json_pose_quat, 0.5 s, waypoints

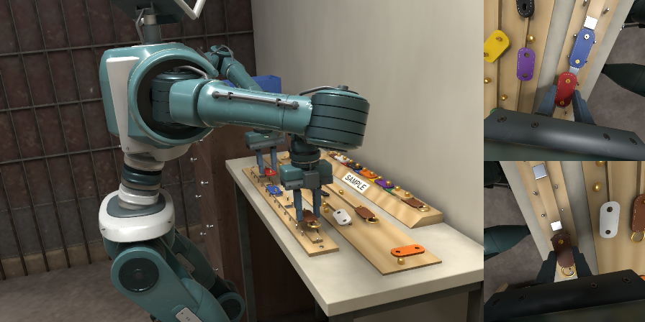R 319 -167 857, 0 -1 -100, 100 -5 0, 31. L 327 183 861, 3 -2 -100, -100 -6 -2, 31. Base. Camera -9 -1038 1283, 20 94 -29, 97 -23 -9
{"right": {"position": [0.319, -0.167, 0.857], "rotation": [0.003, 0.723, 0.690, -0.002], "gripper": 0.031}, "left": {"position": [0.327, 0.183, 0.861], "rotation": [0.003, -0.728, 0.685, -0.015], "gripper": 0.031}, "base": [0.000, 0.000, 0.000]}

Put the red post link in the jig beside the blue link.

{"right": {"position": [0.315, -0.164, 0.840], "rotation": [0.001, 0.709, 0.705, -0.001], "gripper": 0.000}, "left": {"position": [0.319, 0.196, 0.842], "rotation": [-0.004, -0.710, 0.705, -0.007], "gripper": 0.000}}
